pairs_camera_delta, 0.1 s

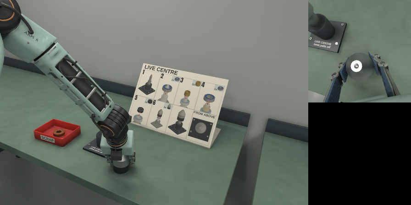R -117 211 877, -3 58 82, 100 4 1, 56. Base. Camera 582, 5 -91 -41

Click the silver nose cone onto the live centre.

position x=-1 y=-17 z=-7 rotation rx=+0.0 ry=-0.1 rz=+0.1 grip=-14 | base forward=+0 left=+0 turn_left=+0.0
